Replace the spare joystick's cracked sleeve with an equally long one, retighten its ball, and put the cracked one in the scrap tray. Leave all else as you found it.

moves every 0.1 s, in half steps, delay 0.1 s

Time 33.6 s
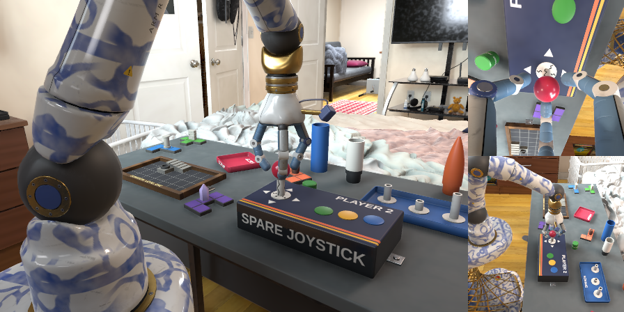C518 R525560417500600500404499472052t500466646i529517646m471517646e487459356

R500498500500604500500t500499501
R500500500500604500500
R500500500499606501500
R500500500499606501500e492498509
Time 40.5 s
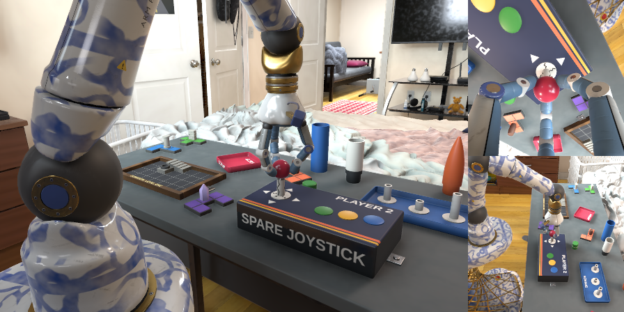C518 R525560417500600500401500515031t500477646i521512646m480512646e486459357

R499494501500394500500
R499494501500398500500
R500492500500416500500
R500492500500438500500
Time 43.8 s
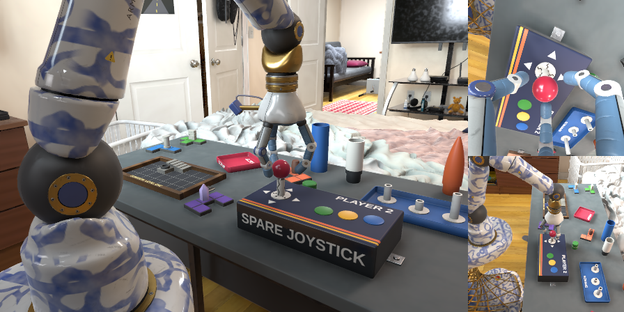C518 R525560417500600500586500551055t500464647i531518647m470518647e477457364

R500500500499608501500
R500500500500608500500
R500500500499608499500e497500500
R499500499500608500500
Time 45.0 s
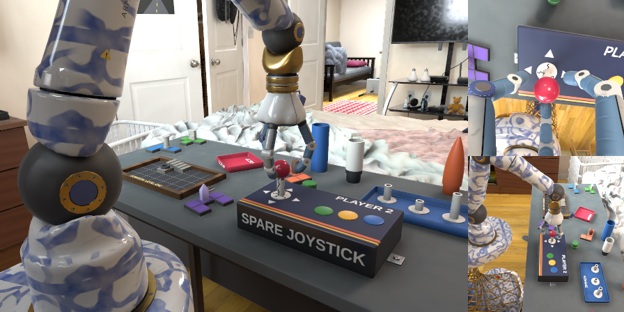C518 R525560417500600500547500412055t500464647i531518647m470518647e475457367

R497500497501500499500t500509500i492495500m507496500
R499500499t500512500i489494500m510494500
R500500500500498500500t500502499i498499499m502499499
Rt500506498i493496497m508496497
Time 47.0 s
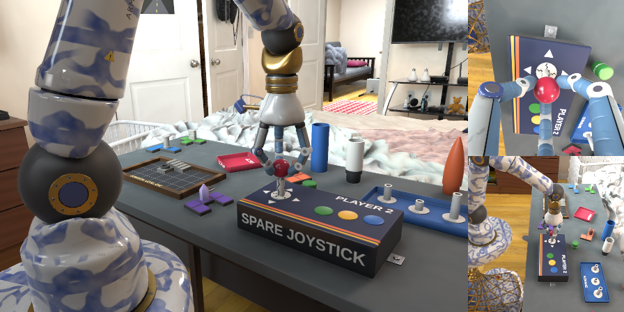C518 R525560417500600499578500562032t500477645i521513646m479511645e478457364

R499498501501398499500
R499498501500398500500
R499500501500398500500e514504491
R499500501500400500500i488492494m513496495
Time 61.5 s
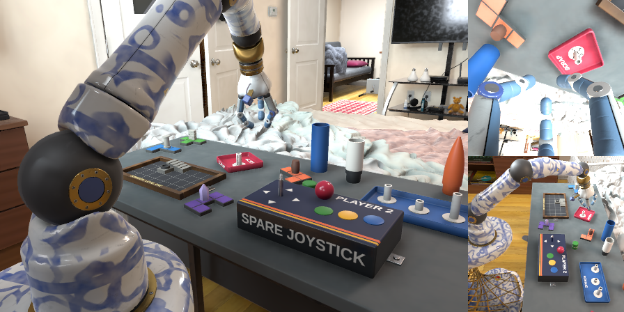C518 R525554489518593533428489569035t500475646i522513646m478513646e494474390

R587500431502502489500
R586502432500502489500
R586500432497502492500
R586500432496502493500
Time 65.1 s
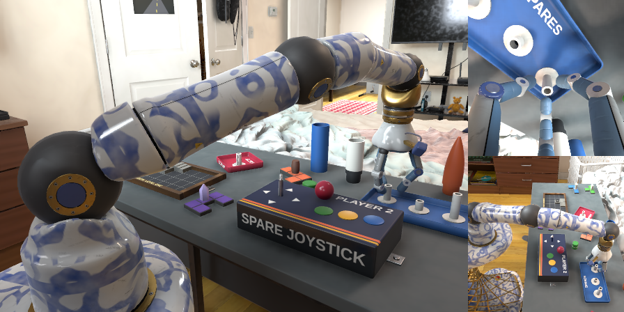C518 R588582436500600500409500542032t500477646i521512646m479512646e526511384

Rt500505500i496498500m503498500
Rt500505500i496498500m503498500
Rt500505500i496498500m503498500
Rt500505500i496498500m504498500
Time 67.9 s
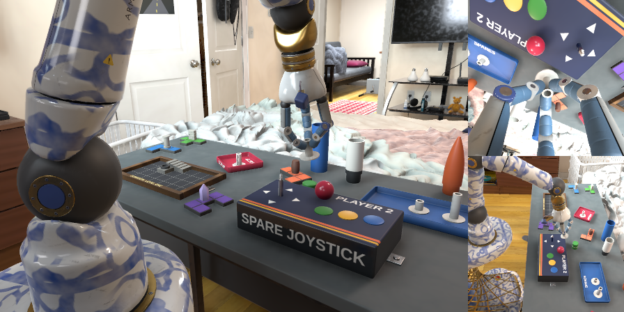C518 R535549420513599510426503567010t500490646i511506646m487507646e478456356

R451512487486506520500
R473514494491504513500
R489510498495502509500
hold
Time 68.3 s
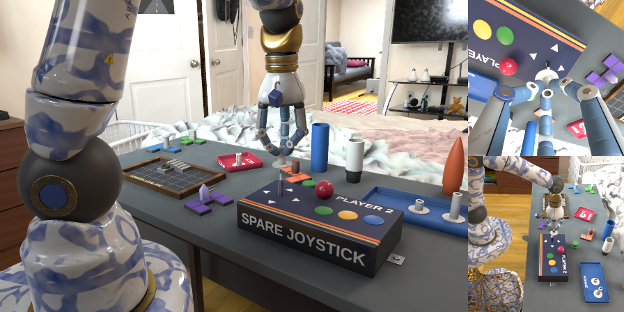C518 R525552418501600501429500571010t500490646i511506646m487507646e479456357

hold
R501504496i484495491m517493490
R501508493
R501514493
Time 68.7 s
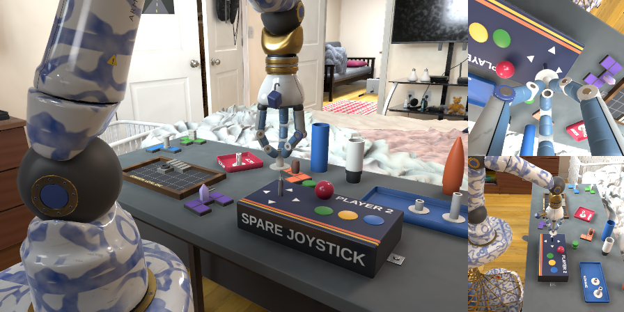C518 R525552417500600500429500571010t500490645i511507646m487507646e480456357

R501518496
R500518497
R501518499
R500520500
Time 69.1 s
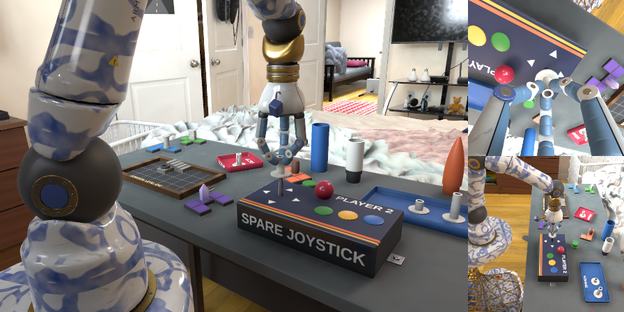C518 R525556416500600500429500570010t500490645i511507646m487507646e482457357

R500524500
R500526500
R500526500
R500528500e520508499
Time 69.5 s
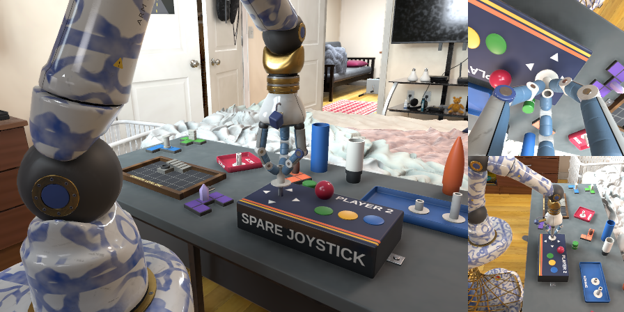C518 R525562416500600500429500570010t500490645i511507646m487507646e485458358

R500526500
R500520500
R500514500
hold
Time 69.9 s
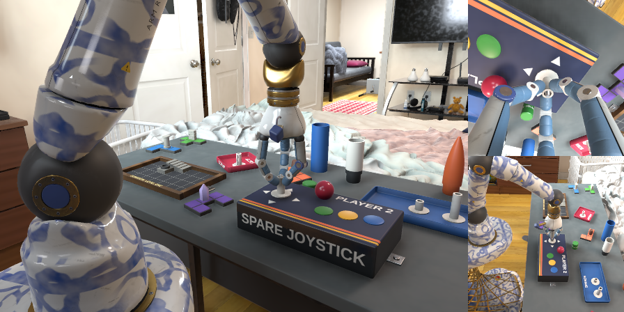C518 R525567416500600500429500570010t500490645i511507646m487507646e488459358

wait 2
Rt500506497i488496494m513495494
Rt500502499i496499498m505498498
Rt500499500i501500500m499500500
R500500500t500499500i501501500m499500500
R500492500t500498500i501501500m499501500
R500482500t500498500i502501500m498501500
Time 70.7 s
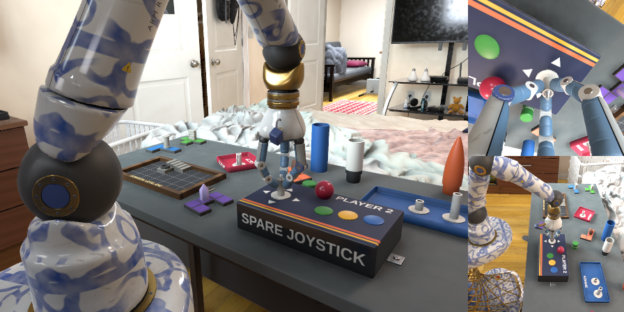C518 R525567416500600500429500570014t500488646i513508646m485508646e487459359

R501466499t500492500i505503500m495503500
R507454498t500487500i510505500m490506500
R527462495t500482500i514508500m486508500
R546476491t500484500i513507500m487508500
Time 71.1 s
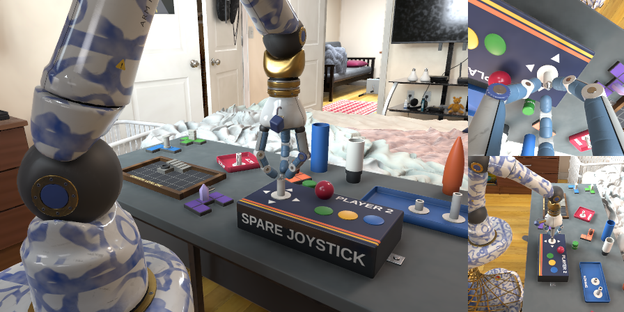C518 R526560416500600500429500570025t500481646i517510646m481511646e484458357

R559490490t500489500m493505500
R560498488m497502500
R559502490t500498500
R553502490
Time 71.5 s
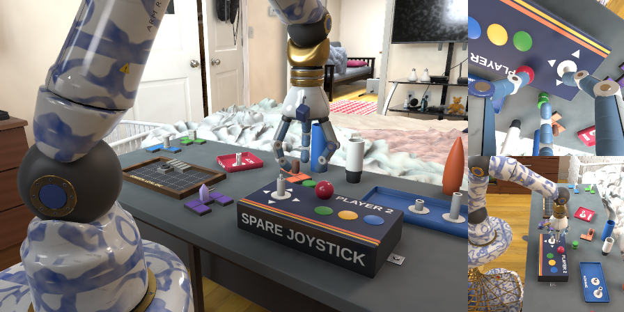C518 R539557413499600500429500570054t500465646i530517646m469518646e492461357

R541502492
R525500494t500500501
R513500498
hold
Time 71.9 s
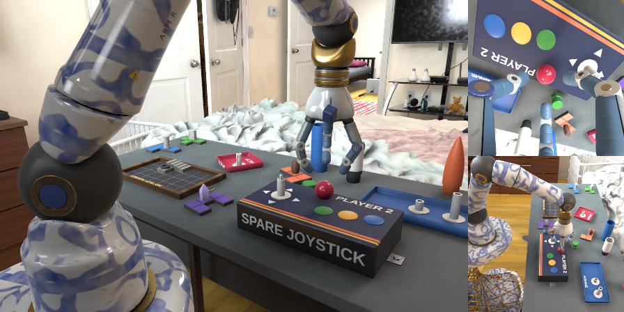C518 R547558411499600500429500571055t500464646i530517646m469518646e496463356

hold
hold
R497506500
R496514502
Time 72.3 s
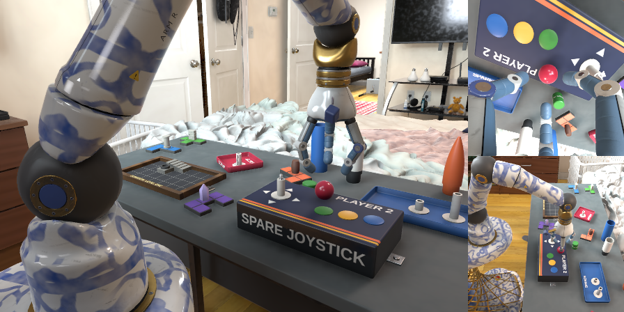C518 R547558412500600500429500571055t500465647i530517646m469518646e496463357

R496528502
R497538503
R499538501
R499534501
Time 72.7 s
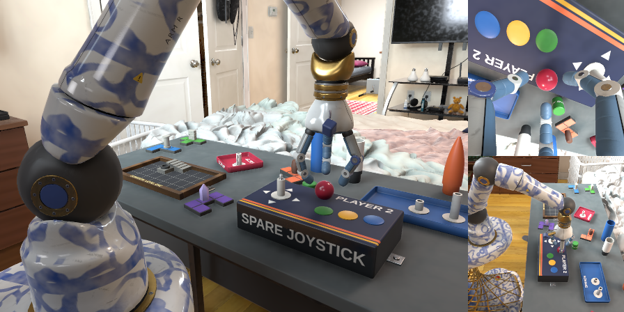C518 R546566412500600500429500570055t500465647i530517646m469518646e498465358

R499528499e513510498
R500518500e511508497
R500508500
hold
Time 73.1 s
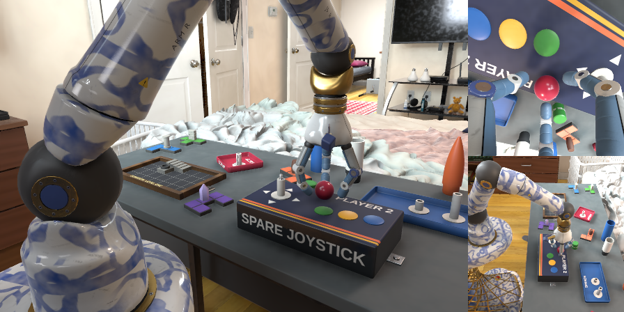C518 R546570412500600500429500570055t500465647i530517646m469518646e500467358

hold
R500500500
Rt500503500i498499501m502499501
R500502500t500509500i493496501m507496501
Rt500513500i490494500m510494500
Rt500506500i495497500m506497500
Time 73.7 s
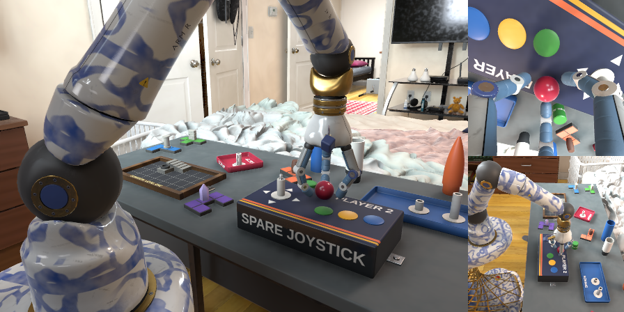C518 R546571412500600500429500570046t500470647i527515647m472516647e501467358

Rt500505499i493496498m507496498
R500500500501498499500t500509496i488493495m512493495
Rt500513494i483490492m516490492
Rt500512495i485491493
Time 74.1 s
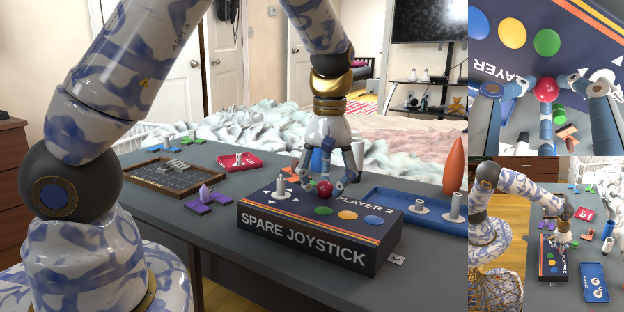C518 R546571412501600500428500570032t500477646i521512646m479512646e500467357

Rm515492494
hold
R499498499
R499488499i485492493
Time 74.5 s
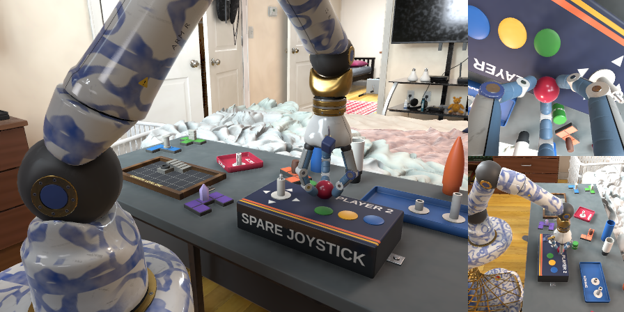C518 R546571412500600500428500570032t500477646i521512646m479512646e500467357

R499474501500502500500
R499458501
R497446500500496500500
R487446502500472500500
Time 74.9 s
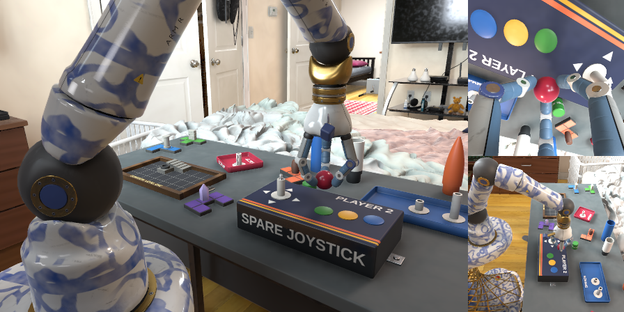C518 R546564412501600501429500570032t500477646i521512646m479512646e498465357

R477456504500446500500
R468474508499426501500
R462490508497414500500
R462500508499408499500
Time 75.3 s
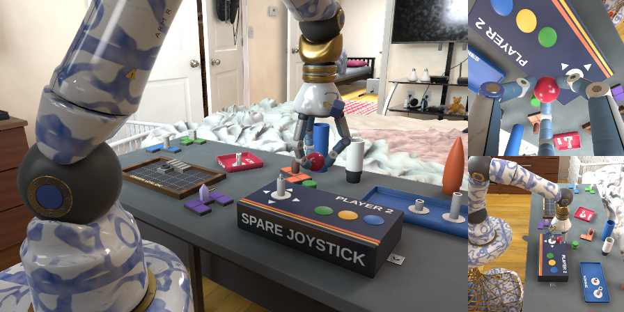C518 R539556414500600500403500525032t500477646i521512646m479512646e492462354

R461502507500408500500e501500482
R459502508501408501500
R462502508501408501500
R463502507500414500500
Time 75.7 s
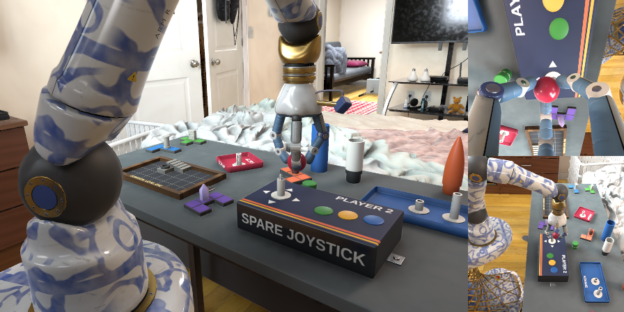C518 R532556415500600500407501464032t500477646i521512646m479512646e492461351

R468502505500426500500
R476502505500446500500
R486500503500466500500
hold
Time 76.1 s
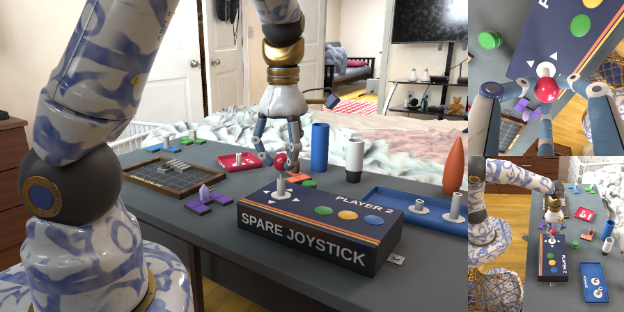C518 R526556417501600500435501424032t500477646i521512646m479512646e493462349

R500500500499496501500
hold
hold
R499504501
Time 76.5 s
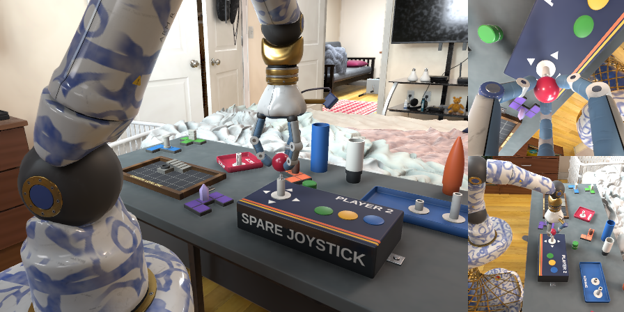C518 R525557417500600500438500422032t500477646i521512646m479512646e494462349

R499510501
R499514501
R499514501
R499514501
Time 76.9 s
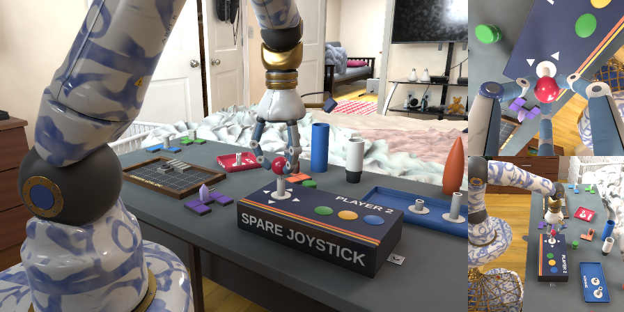C518 R525559417500600500438500422032t500477646i521512646m479512646e495463349

R501510501503502500500
R500504500503508500500
R500504500500518500500
R499504501500534500500
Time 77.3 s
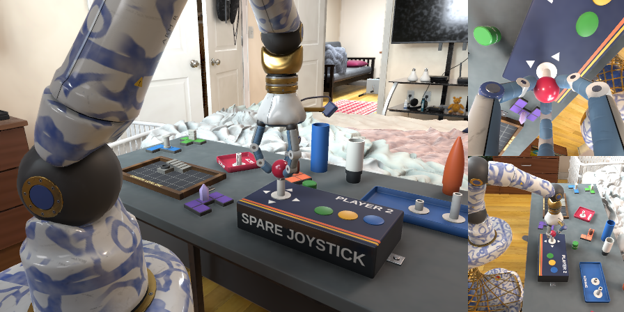C518 R525560417500600500433500426031t500477646i521512646m479512646e495463350

R499504501500552500500
R499504501500576500500
R499504501500596500500
R499504501500606500500
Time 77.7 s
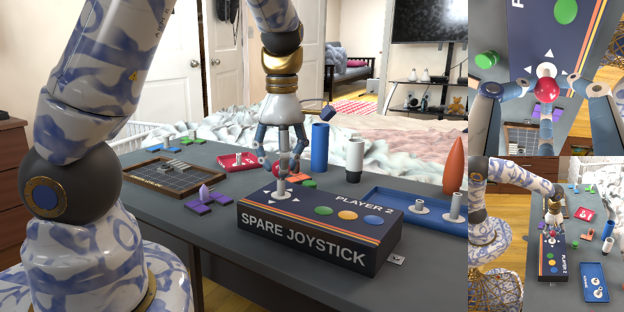C518 R525560417500600500404501471031t500477646i522511646m480512646e490460353

R499504501500608500500
R499504501500608500500
R499504501500608503500
R500504503500610503500e492498512
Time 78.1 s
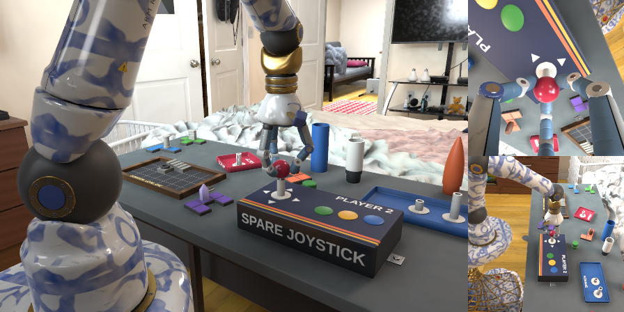C518 R525560417500600500413500549031t500477646i522511646m480512646e485458357

R500504503500608500500
R499504501500608500500
R499504504500608500500
R500504503499608501500
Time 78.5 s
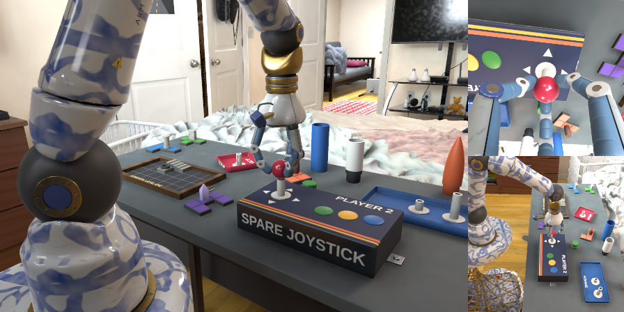C518 R525560417501600500475500597031t500476646i522511646m480511646e482458360

R500504503500608503500t500511496i484494493
R500504503501608501500
R499502504500608500500
R499504504499608501500
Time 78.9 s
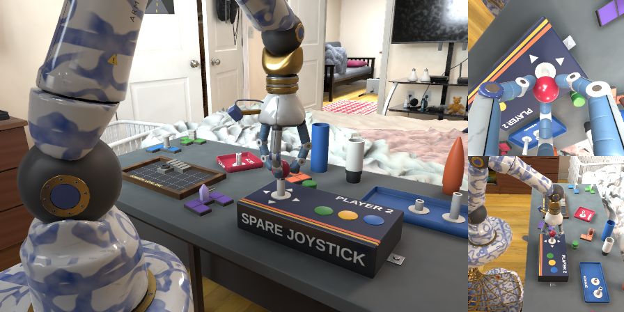C518 R525560417500600500552500585032t500476646i521511646m479511646e479457362

R500504503501608501500
R500502503500608500500
R499502504499608501500e499500504
R500504503501608501500
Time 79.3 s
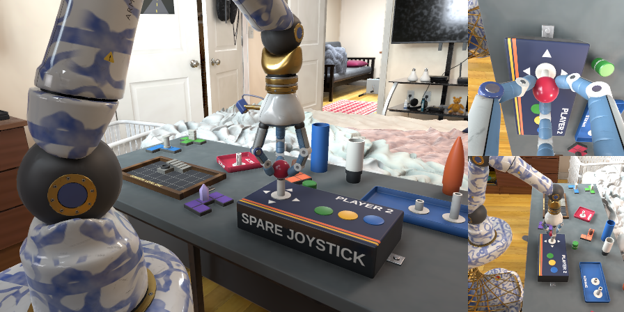C518 R525560417500600500598500521032t500476646i520511645m478511646e478457364

R500502503501608501500i486493494m516494493
R500502503500608500500
R500504503500608500500
R500502503501608501500
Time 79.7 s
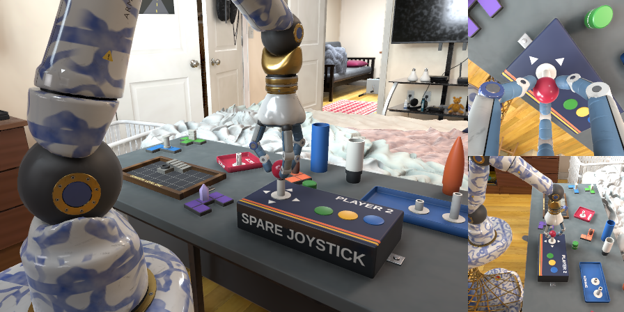C518 R525560417501600500583499444032t500477646i520512646m479511646e476457365

R500502503500608503500
R500502503499608501500
R500502503500608500500
R500502503500608500500
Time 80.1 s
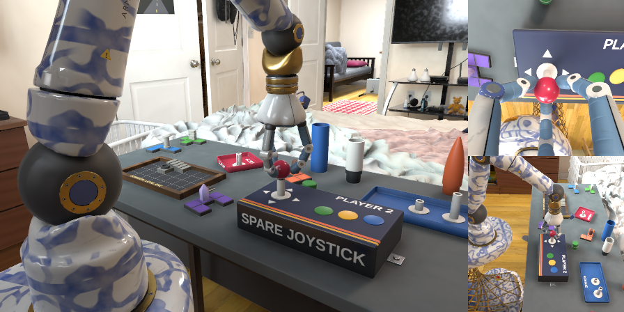C518 R525560417500600500517500401032t500477646i521512646m479512646e475456367

R500502503501604501500
R500502503501586501500
R500502503500564500500
R500502503499536501500
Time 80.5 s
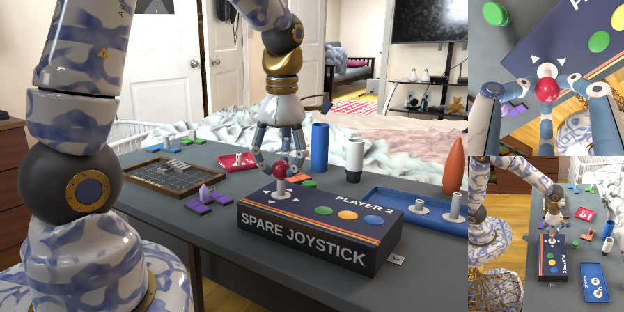C518 R525560417501600500455501411032t500478646i521512646m480513646e473456368

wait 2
R499502501t500507497i488493495m511493495
Rt500502499i496498499m504498499
R499502501500498500500t500499500i500501500m500501500
R499502501500496500500t500499500i501501500m499501500
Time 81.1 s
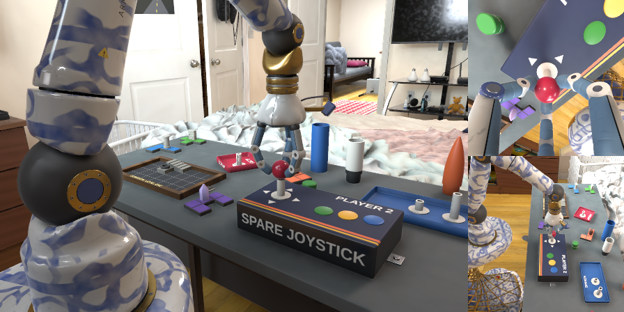C518 R525560417500600500450500413033t500477646i522512646m479513646e473457368

R499502501500490500500t500498500i501501500m498501500
R500502500501482499500t500498500i501501500m498501500
R500500500501462499500t500494500i504502500m495503500
R500500500500442500500t500491500i508504500m493504500e510500493
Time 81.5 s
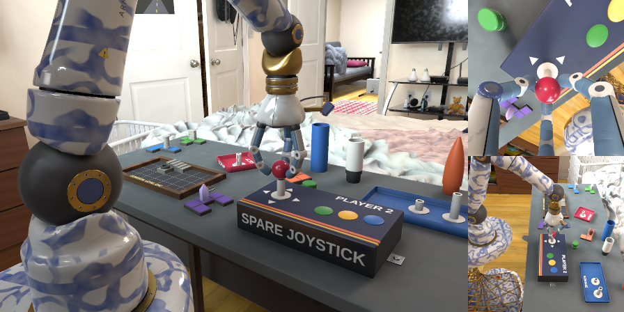C518 R525561417501600500461500408038t500474646i524514646m477514646e473456368

R501500501500420500500t500491500i506503500m493503500
R503500500501404499500
R500498500501396499500
R499498499500394500500
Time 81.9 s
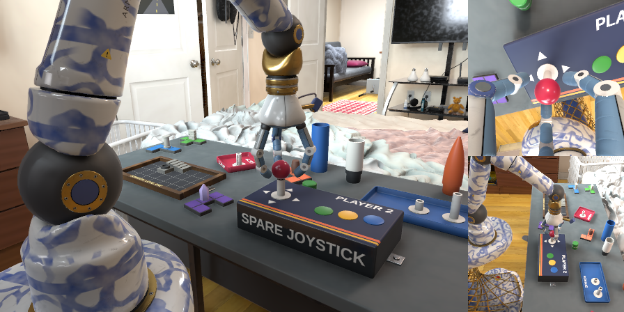C518 R525561418501600500523500403054t500465646i530517646m470518646e475456367

R500500500500394500500
R500500500501394499500
R500500500501394499500
R500500500500394500500
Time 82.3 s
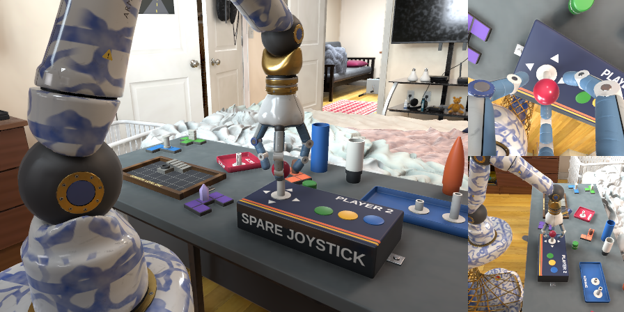C518 R525561417501600501586500449054t500465646i530518646m470518646e476457365

R500500500500396500500e512502490
R500498500501396499500
R501498499501394499500
R500500500499394499500
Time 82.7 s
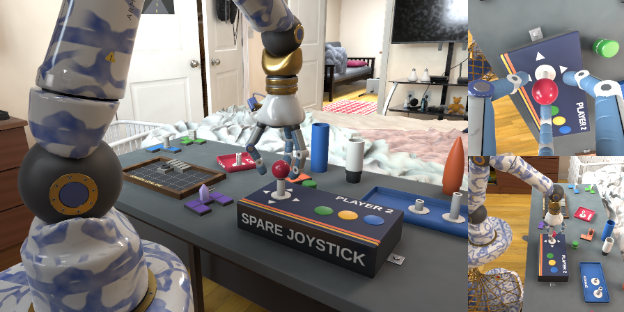C518 R525561417500600501597499526054t500465646i530518646m470518646e478457363

R500500500499394499500
R500500500500394500500
R500500500500394500500e514502488
R500500500500394500500
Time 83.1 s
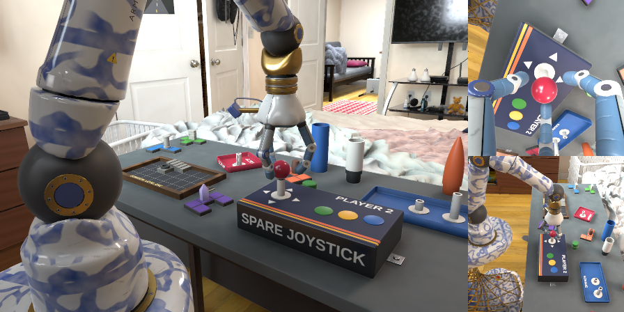C518 R525561417500600500549500587054t500465646i530518646m470518646e480457362

R500498500500394500500
R500498500500394500500
R500500500501396499500
R500500500501396499500
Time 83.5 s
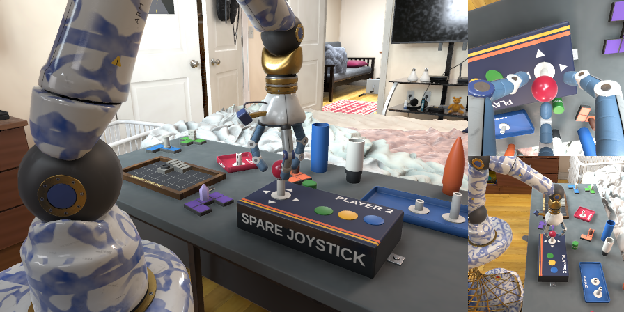C518 R525561418500600500471500596054t500465646i530518646m470518646e482458360

R499500499500394500500e518504484
R500500500500396500500
R500500500500416500500
R500500500500440500500
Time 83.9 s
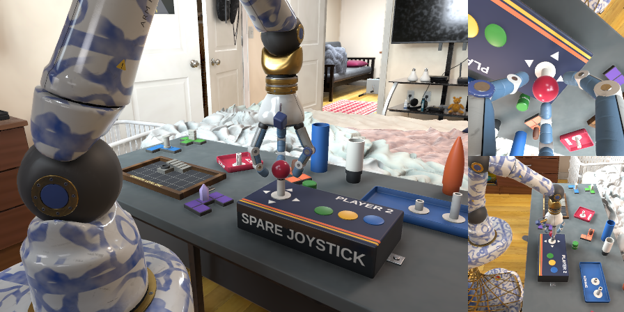C518 R525561417500600500413500549054t500465646i530518646m470518646e486459357

R500500500500466500500
hold
hold
R499498499t500502500i498499500m502499500
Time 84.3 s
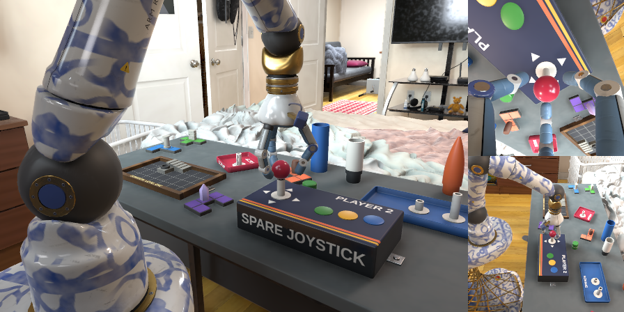C518 R525561418500600500404500529054t500465646i530518646m470518646e487459357

R500496497499502499500t500507500i493496500m507496500
Rt500511500i490494500m510494500
R500500500500502500500t500511500i490494500m510494500
Rt500501500i497498499m503498499
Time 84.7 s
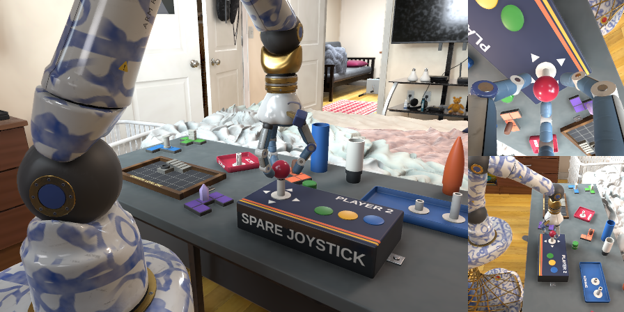C518 R525560417500600500405501530038t500473646i524514647m476514646e486459357

R500500500500502500500t500504498i493496497m506496497
Rt500507497i489494495m509495496
R500500500500502500500i490494496
R500498500500508500500i490494496m509495497
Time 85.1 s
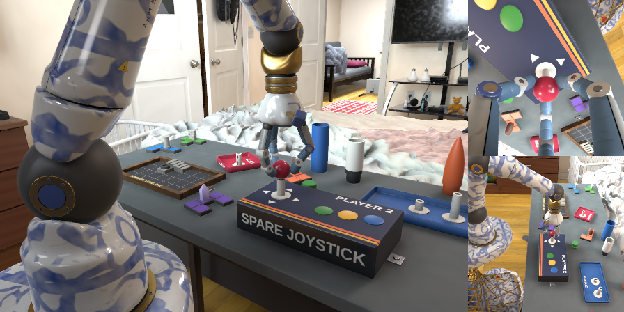C518 R525560417500600500405500531033t500475645i521512646m479512646e486459357

R500498500500518500500
R500500500500534500500i490495496
R501500499500552500500
R500500500500576500500
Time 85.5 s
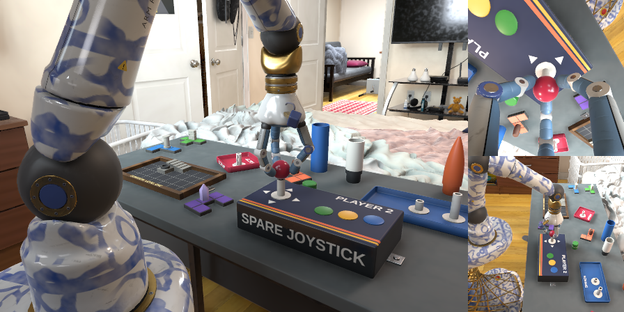C518 R525560417500600500410500544033t500475646i521512646m480512646e485458357

R500500500500596500500i489494496m509494496
R500500500500604500500t500508497i488494495m511494495
R500500500500606500500t500509497i486493494m512493494
R500500500500608500500m513493494
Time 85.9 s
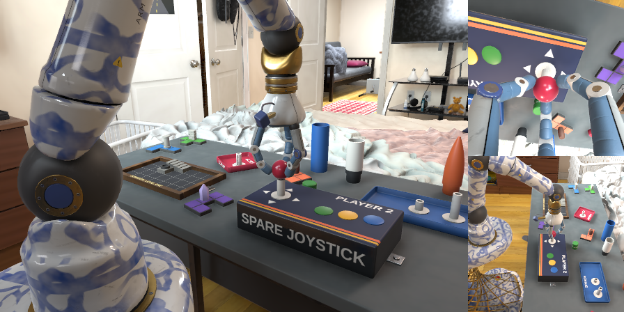C518 R525560417500600500457500590032t500475646i521512646m480512646e482457360

R500500500500608500500e493500504
R500500500500606500500t500510496
R500500500501606501500
R500500500501608501500
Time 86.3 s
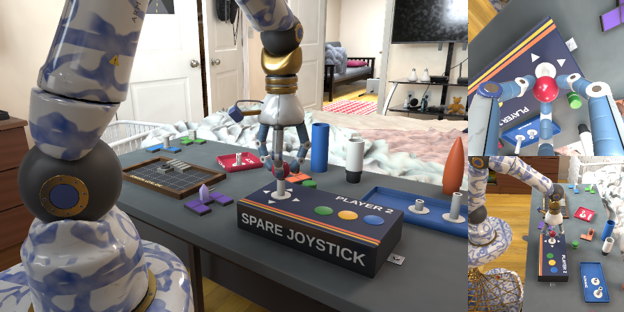C518 R525560417501600500545500589032t500475646i521512646m480512646e479457362

R500500500500608500500
R499500501500606500500
R499500501500606500500
R499500501501608501500
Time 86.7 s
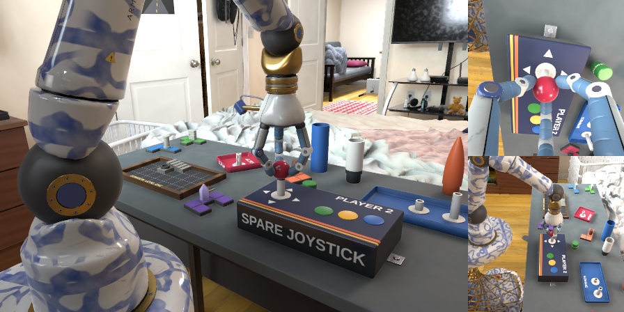C518 R525561417501600500596499529032t500476645i521512646m480512646e477457364

R499500501501608501500
R499500501500606500500
R500500500499606501500
R500500500500606500500
